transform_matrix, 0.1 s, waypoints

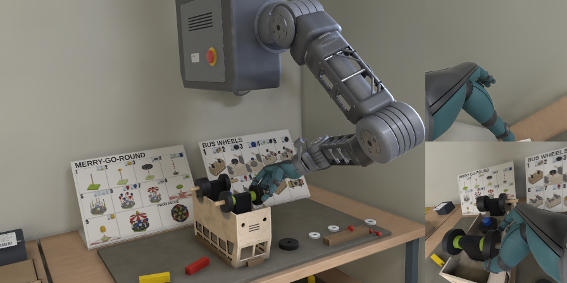R 37 -50 194, -74 0 -67, 0 100 0, 37, tips 14 10 124, 15 79 125, 7 45 63, -10 44 56. L 495 190 552, 0 0 -100, -100 0 0, 96, tips 15 12 123, 21 -106 124, 4 -106 125, -13 -107 122. Base. Camera -603 -1075 589, 43 88 -19, 89 -45 -6
right matrix: -0.667 0.004 -0.745 0.037 0.005 1.000 0.001 -0.050 0.745 -0.003 -0.667 0.194; gripper: 0.037; thumb: 0.014 0.010 0.124; index: 0.015 0.079 0.125; middle: 0.007 0.045 0.063; ring: -0.010 0.044 0.056
left matrix: 0.001 -1.000 0.000 0.495 -1.000 -0.001 0.000 0.190 0.000 0.000 -1.000 0.552; gripper: 0.096; thumb: 0.015 0.012 0.123; index: 0.021 -0.106 0.124; middle: 0.004 -0.106 0.125; ring: -0.013 -0.107 0.122
base: 0.000 0.000 0.000

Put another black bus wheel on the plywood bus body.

right matrix: -0.658 -0.001 -0.753 0.038 0.000 1.000 -0.001 -0.050 0.753 -0.001 -0.658 0.195; gripper: 0.045; thumb: 0.014 0.003 0.124; index: 0.015 0.086 0.126; middle: 0.007 0.045 0.064; ring: -0.010 0.043 0.056
left matrix: 0.001 -1.000 -0.001 0.495 -1.000 -0.001 0.000 0.190 0.000 0.001 -1.000 0.551
